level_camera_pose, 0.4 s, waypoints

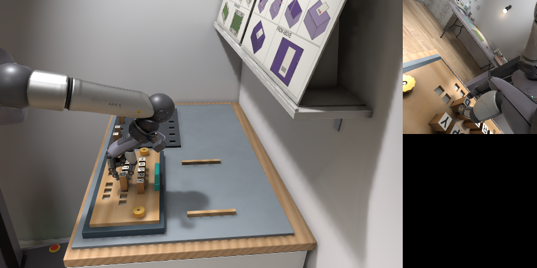R -184 470 655, -1 100 0, -99 -1 -13, 6, tips 13 26 104, 13 50 106, 6 38 52, -9 36 47. Base. Camera 552, 1 47 88, 100 -3 0
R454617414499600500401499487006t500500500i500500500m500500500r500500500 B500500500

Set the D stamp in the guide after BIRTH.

R454620414499600500401499487000t502514495i502486495
